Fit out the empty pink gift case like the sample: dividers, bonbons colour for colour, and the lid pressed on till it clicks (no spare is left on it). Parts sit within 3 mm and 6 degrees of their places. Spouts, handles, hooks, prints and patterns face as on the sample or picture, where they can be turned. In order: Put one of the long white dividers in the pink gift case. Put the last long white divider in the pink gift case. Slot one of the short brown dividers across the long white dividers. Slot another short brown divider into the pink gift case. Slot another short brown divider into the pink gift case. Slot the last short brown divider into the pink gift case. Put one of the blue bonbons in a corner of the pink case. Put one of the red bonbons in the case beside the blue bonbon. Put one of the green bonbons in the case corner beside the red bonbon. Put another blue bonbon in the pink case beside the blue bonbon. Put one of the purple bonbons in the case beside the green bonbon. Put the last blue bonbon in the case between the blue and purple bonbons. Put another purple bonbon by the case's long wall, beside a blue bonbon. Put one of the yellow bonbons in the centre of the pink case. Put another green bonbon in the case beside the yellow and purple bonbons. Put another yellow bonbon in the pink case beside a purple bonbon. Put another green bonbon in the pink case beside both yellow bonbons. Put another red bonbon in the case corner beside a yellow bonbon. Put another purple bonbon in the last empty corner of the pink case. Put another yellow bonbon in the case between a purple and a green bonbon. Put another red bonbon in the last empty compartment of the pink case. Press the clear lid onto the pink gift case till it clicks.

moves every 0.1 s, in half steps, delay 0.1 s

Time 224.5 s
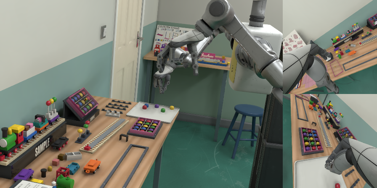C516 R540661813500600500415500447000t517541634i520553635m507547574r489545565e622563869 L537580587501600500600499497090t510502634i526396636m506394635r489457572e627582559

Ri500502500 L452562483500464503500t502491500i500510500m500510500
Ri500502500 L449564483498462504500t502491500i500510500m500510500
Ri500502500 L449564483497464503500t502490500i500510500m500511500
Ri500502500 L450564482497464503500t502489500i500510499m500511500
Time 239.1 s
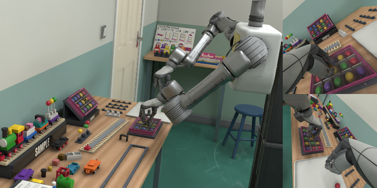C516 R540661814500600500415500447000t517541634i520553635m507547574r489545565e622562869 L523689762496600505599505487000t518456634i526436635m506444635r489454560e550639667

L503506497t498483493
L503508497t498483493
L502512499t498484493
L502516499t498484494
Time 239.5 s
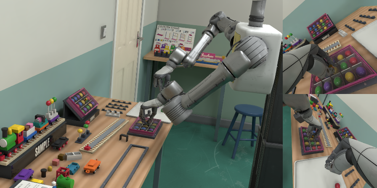C516 R540661814500600500415500447000t517541634i520553635m507547574r489545565e622562869 L523690762495600505599505487000t518456634i526436635m506444635r489454560e551639667

L502520499t498484494
L503524497t502481492i497511496m500507495e501502502
L502526496t502481492
L500526497t502482493
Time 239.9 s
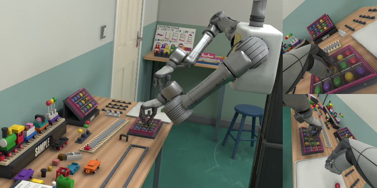C516 R540661813500600500415500447000t517541634i520553635m507547574r489545565e621562869 L523690762495600505599505486000t518455633i526435636m507445634r489454560e550639667

L499526498t502482493m499507497
Lt502482493
Lt502482493
Lt502482493
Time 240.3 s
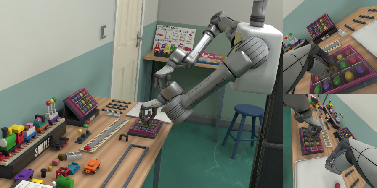C516 R540661813500600500415500447000t517541634i520553635m507547574r489545565e621562869 L523690762496600506599505486000t518455633i526435636m506446634r489454560e550639667

Lt502482493
L500522497t502482493
L500514497t502482493
L500506497t502482493
L502498499t502482493
L502496499t501490496i499506498m500503498
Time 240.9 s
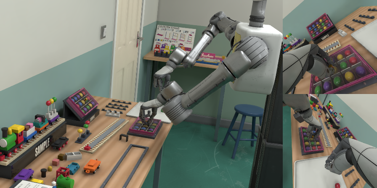C516 R540661814500600500415500447000t517541634i520553635m507547574r489545565e622562869 L523690762496600505599505486000t518456633i526435635m506446634r489454560e550639667

Lt500499500i500499500m500499500
Ri500503500 L503496497t500500499
Ri500503500 Li500499500m500499500
Ri500503500 Lt500500499
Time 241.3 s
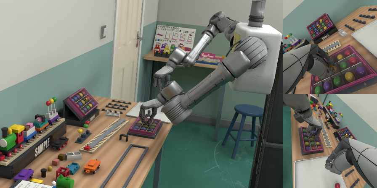C516 R540661814500600500415500447000t517541634i520553635m507547574r489545565e622562869 L523690762496600505599505487002t517457634i526433636m506444634r489454560e550639667

Ri500503500 Lt500501500i500499500m500499500
Ri500503500 Lt499505500i500495500m500494500
Ri500503500 Lt498511500i499491499m500485500r500502505
Ri500503500 Lt498510501m501483501r500501506
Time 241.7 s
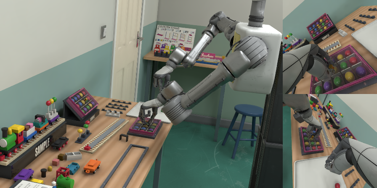C516 R540661814500600500415500447000t517541634i520553635m507547574r489545565e622562869 L523690762496600505599505487013t516462633i526429635m506438634r489454561e550639667

Ri500503500 Li500498500m501486501r500501506
Ri500503500 Li500502501m501497501r500501506
Ri500503500 Li500503500m500502500
Ri500502500 L500490497i500503500m500504500r500501503
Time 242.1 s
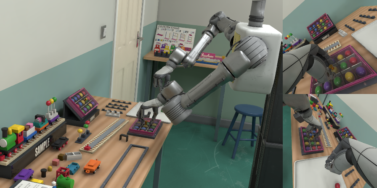C516 R540661814500600500415500447000t517541634i520553635m507547574r489545565e622562869 L523690762496600505599505487026t515469634i526427636m507427635r489456570e550639667

L500476497
L502460496t499505500i500497500m500497500r500500501
L502442496t499508500i500493500m500493500e481482503
L494428487t498510500i500490500m500490500e475474495
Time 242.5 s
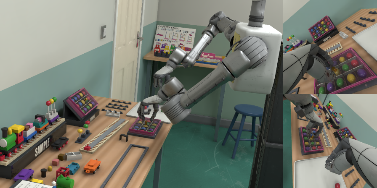C516 R540661814500600500415500447000t517541634i520553635m507547574r489545565e622562869 L523681762496600505599505487032t515473634i526425635m507426635r489457571e548637667

L485422470t498511500i500489500m500489500e472472479
L474428451t498511500i500489500m500489500e472474461
L463444435t498511500i500489500m500489500e473476444
L458456426t499509499i500492500m500491500e477476436
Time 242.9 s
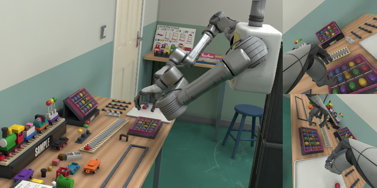C516 R540661814500600500415500447000t517541634i520553635m507547574r489545565e622562869 L517666752496600505599505487059t512487634i526411636m507412635r489456571e542631658

L459464427e481478435
L468470441t500502500e487480445
L478480458e492486462
L486488475e496490480
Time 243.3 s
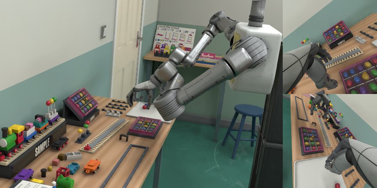C516 R540661813500600500415500447000t517541634i520553635m507547574r489545565e622562869 L510660739496600505599505487069t512492634i526407635m507406635r489456571e540627646

hold
L502498496
hold
hold
Rt500501499i500505501r500499501
